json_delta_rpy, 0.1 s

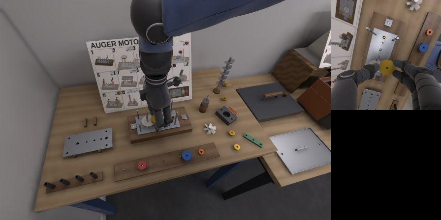R 827 -88 119, 0 0 -100, -100 -5 0, 33, tips 0 -27 176, 15 28 178, -15 28 178. Base. Camera 530 34 588, 53 -28 -80, -42 -90 4

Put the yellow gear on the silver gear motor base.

{"arm": {"position": {"x": 10.4, "y": -1.6, "z": -1.0}, "grip": 0.11, "thumb": {"thumb_x": 0.0, "thumb_y": 0.9, "thumb_z": 0.1}, "index": {"index_x": 0.0, "index_y": -0.9, "index_z": 0.3}}}
